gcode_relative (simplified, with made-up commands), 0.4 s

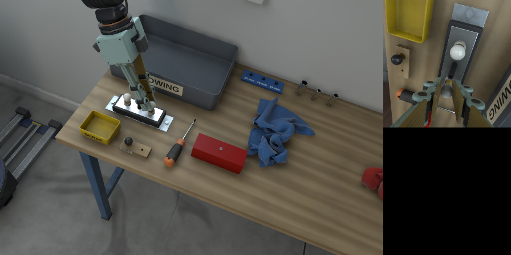R 814 372 81, 42 -11 -90, -10 98 -17, 23. Camera 1084 -180 825, -12 57 -81, 92 37 12

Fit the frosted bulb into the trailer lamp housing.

G91 G1 X0.9 Y-0.1 Z-9.5 A0.0 B0.2 C0.0 S13.2
